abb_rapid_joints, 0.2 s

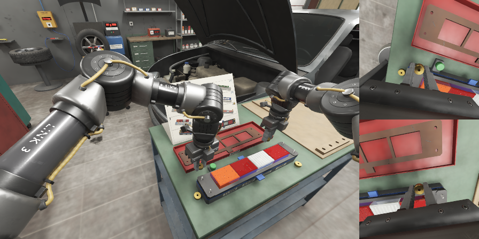R joints 103 12 -141 41 -65 44 -93, 696 -327 77, 0 0 -100, 58 -81 0, 23. L joints 107 -5 -110 87 -70 18 39, 504 -22 78, 0 0 -100, 60 -80 0, 23. Torso joints 764. Base. Camera 138 11 555, 80 10 -59, 12 -99 0
T_ROB_R: MoveAbsJ [103.2,12.3,-140.8,41.0,-64.6,44.0,-92.6], vmax, fine, tool0;
T_ROB_R: g_MoveTo 22.7;
T_ROB_L: MoveAbsJ [106.9,-4.9,-109.7,86.7,-69.7,17.7,38.6], vmax, fine, tool0;
T_ROB_L: g_MoveTo 22.7;
Set_torso [763.7];
Set_base [0.0,0.0,0.0];

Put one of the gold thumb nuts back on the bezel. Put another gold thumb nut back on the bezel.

T_ROB_R: MoveAbsJ [105.0,14.8,-147.4,39.0,-62.8,49.9,-122.3], vmax, fine, tool0;
T_ROB_R: g_MoveTo 0.0;
T_ROB_L: MoveAbsJ [108.4,-6.2,-106.9,88.6,-71.5,18.8,70.0], vmax, fine, tool0;
T_ROB_L: g_MoveTo 0.3;
Set_base [-0.2,0.0,0.0];
